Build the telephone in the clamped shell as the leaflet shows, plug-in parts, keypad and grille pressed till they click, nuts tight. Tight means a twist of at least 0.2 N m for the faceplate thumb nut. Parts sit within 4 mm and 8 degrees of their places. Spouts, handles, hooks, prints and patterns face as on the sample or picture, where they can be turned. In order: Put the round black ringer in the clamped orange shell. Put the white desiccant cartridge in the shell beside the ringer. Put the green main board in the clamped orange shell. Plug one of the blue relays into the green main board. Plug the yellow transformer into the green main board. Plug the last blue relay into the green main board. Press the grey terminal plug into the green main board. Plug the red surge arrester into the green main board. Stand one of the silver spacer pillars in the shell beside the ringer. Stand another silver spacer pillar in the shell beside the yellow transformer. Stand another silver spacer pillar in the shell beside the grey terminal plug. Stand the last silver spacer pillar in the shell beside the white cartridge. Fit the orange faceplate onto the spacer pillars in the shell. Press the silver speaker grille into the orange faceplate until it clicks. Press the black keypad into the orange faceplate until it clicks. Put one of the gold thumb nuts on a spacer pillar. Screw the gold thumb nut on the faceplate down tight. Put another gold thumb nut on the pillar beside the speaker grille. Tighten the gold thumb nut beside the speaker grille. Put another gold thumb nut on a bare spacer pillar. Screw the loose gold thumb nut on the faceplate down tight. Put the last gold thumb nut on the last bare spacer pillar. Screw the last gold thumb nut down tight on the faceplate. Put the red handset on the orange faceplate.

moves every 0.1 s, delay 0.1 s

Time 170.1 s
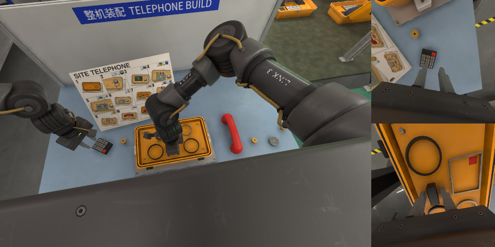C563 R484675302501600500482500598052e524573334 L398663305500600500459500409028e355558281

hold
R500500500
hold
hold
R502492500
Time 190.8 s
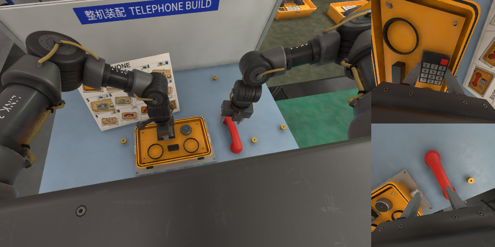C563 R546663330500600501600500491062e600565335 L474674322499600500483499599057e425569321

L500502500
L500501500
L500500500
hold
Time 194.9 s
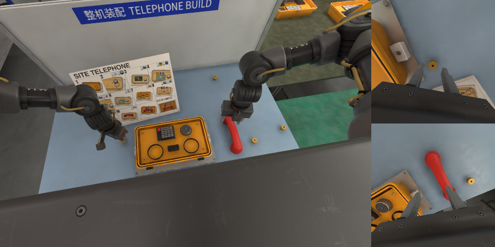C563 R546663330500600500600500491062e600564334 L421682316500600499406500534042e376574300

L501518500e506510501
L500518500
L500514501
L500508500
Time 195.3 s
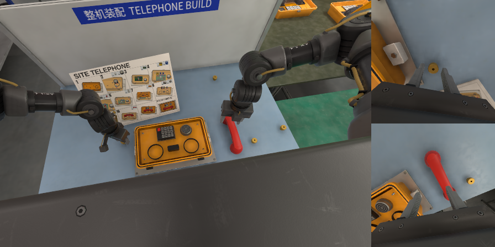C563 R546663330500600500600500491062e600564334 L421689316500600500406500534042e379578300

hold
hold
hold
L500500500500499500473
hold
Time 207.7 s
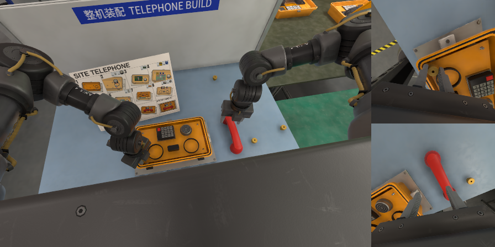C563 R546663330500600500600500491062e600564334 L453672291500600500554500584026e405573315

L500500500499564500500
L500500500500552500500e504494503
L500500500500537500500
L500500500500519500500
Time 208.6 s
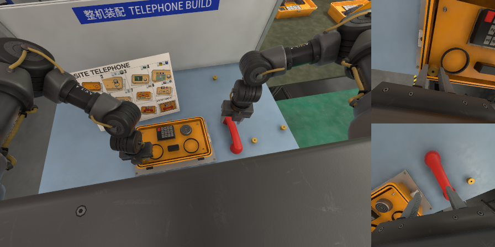C563 R546663330500600500600500491062e600564334 L453672291500600500599500512026e407570316

L500500500500474500508
L500500500500456500500
L499500500500443500500
L499500500500435500500e496504498
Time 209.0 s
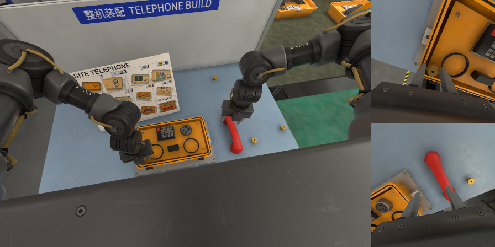C563 R546663330500600500600500491062e600564334 L453672291500600500586500550034e405572315

L500500499500433500500
L501500499500433500500
L500500500500434500500
L500500500500434500500
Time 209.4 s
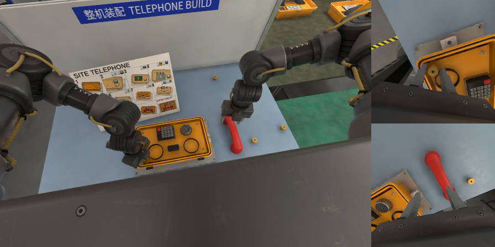C563 R546663330500600500600500491062e600564334 L453672291500600500516500599034e404574314

L500500500500433500500e498503498
L500500499500433500500
L500500500500434501500
L500500500500434501500
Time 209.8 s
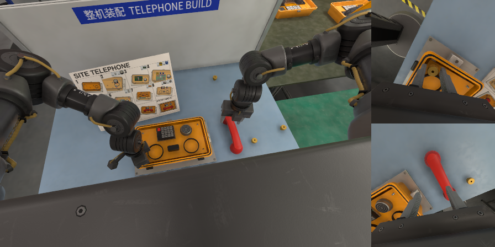C563 R546663330500600500600500491062e600564334 L453672291500600500433500575034e402576313

L500500500500433501500
L500500500501433500500e497504498
L500500500501434500500
L500500500500433500500
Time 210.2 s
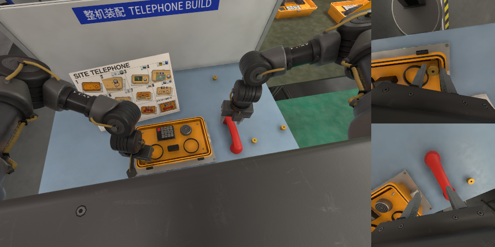C563 R546663330500600500600500491062e600564334 L453673291500600500400500496034e401578312

L500500499500433500500
L500500500500434500500e498504498
L500500500500434500500
L500500500500434500500
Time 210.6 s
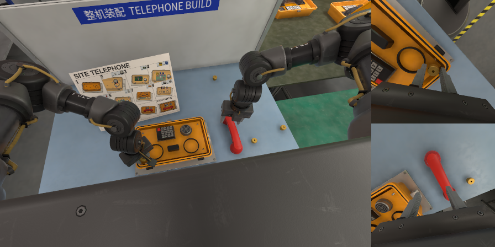C563 R546663330500600500600500491062e600564334 L453673291500600500432500427034e400580311

L500500499500434500500e501500500
L500499500500434501500e505492505
L500499500500434501500
L500500500500433500500e500500500
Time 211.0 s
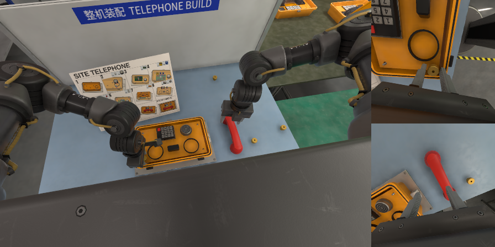C563 R546663330500600500600500491062e600564334 L453672291500600500524500403034e401579312

L500500499500435500500
L499500500500446500500
L500500499500460500500
L500500500500477500500
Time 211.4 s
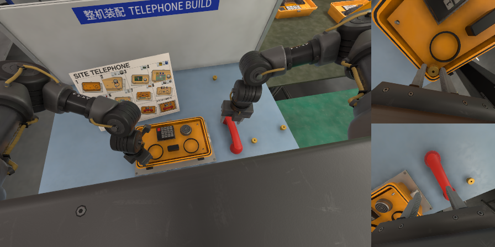C563 R546663330500600500600500491062e600564334 L453672291500600500582500443034e400580311

hold
L500500500500498500500
L500500500
hold
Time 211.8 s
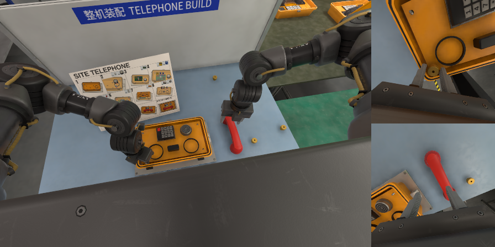C563 R546663330500600500600500491062e600564334 L453672291500600500592500461034e400581311

L500500500500507500487
L500500500500518500500
L500500500500534500500e502495503
L500500500500550500500
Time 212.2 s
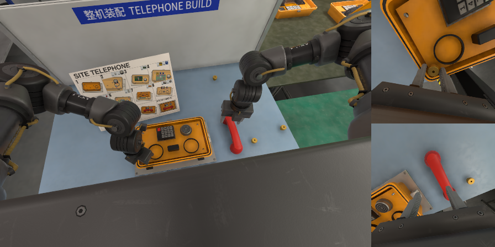C563 R546663330500600500600500491062e600564334 L453672291500600500585500448027e400581311

L499500500500561500500
L499500500500565500500e502494503
L499500500500566500500
L499500500500567500500
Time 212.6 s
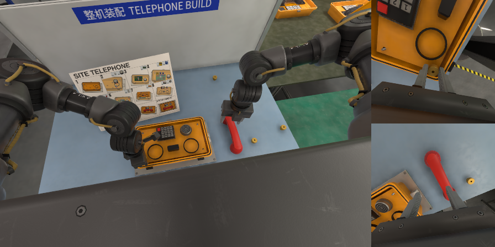C563 R546663330500600500600500491062e600564334 L453672291500600500523500403026e401579312

L499500500500567500500
L499500500500567500500e504492504
L499500500500567500500
L499500500500566500500
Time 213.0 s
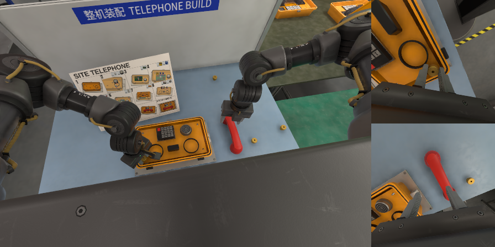C563 R546663330500600500600500491062e600564334 L453673291500600500431500428026e403576313

L499500501500567500500
L499500501500566500500
L499500501500566500500e505493503
L499500501500567500500
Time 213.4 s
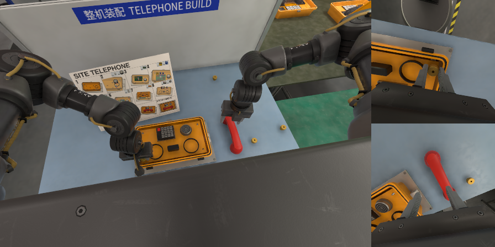C563 R546663330500600500600500491062e600564334 L453673291500600500400500508026e403575314

L500500501500567500500
L500500501500567500500
L500500501500567500500e505494503
L500500501500567500500e499501500
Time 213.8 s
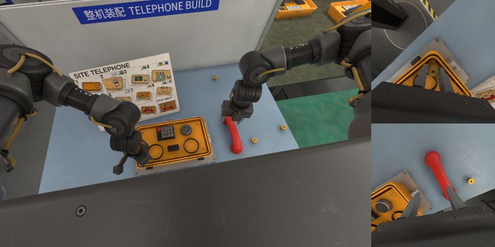C563 R546663330500600500600500491062e600564334 L453673291500600500444500583026e405573315

L500500500500566500500
L500500500500566500500
L500500500500567500500
L500500500500567500500
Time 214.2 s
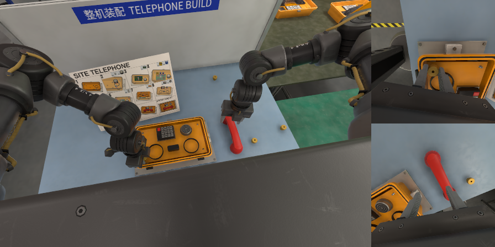C563 R546663330500600500600500491062e600564334 L453672291500600500528500596026e405573315

L500500500499567500500
L500500500499566500500
L500500500499561500500e505493503
L500500500500547500500
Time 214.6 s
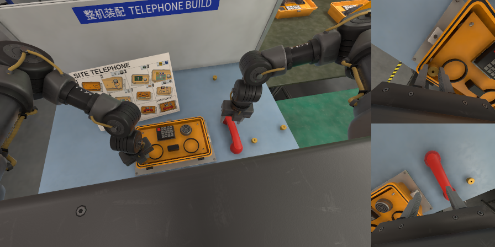C563 R546663330500600500600500491062e600564334 L453673291500600500591500541026e406571316

L500500500500531500500
L500500500500515500500
hold
hold
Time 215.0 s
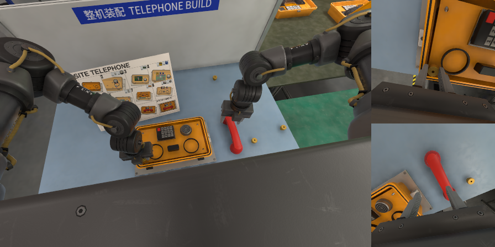C563 R546663330500600500600500491062e600564334 L453673291500600500599500514026e407570316

hold
L500499500500488500510
L500499500500473500508
L500499500500455500500
L500500500500443500500
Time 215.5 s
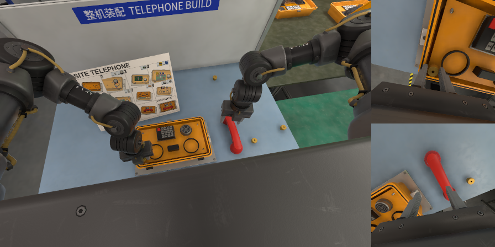C563 R546663330500600500600500491062e600564334 L453672291500600500594500535034e406571316

L500500500500435500500e497504498
L499500500500434500500
L500500500500433500500
L500500499500433500500
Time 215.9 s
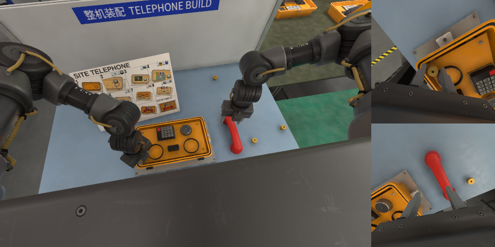C563 R546663330500600500600500491062e600564334 L453672291500600500536500593034e404573315

L500500499500433501500
L500500500500433501500e500505498
L500500500500433500500
L500500500501433500500
